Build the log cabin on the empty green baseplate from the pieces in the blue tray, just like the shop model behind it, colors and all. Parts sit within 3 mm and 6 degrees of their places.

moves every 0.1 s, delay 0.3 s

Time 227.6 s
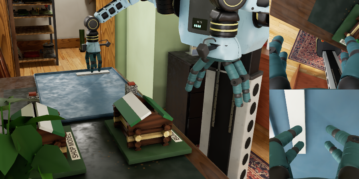C521 R446618650501600499537499407044t519470631i519530632m481530631r481470631e510524662 L543566432500600500428500570112t519566631i519434631m481434631r481566631e618523447

hold
hold
R501500500
hold
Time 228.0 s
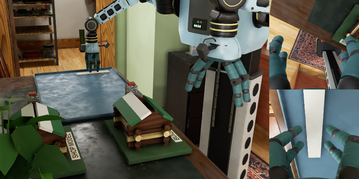C521 R444620657500600500533500406044t519470631i519530632m481530631r481470631e509526662 L543566432500600500428500570112t519566631i519434631m481434631r481566631e618523447

hold
hold
R502500499
hold
R502500499
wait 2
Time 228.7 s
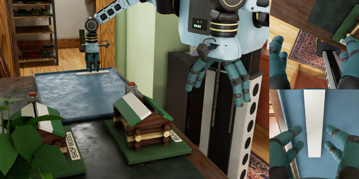C521 R444620657500600500533500406044t519470631i519530632m481530631r481470631e509526662 L543566432500600500428500570112t519566631i519434631m481434631r481566631e618523447

R501506500
R502511500500501500500
R502515500
R501516500
R501512500
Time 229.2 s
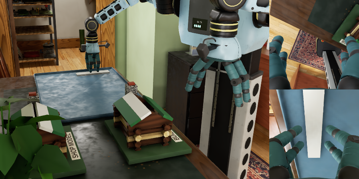C521 R444621657500600500533500406044t519470631i519530632m481530631r481470631e509525662 L543566432500600500428500570112t519566631i519434631m481434631r481566631e618523447

hold
R501503501500500500500
R501502501
hold
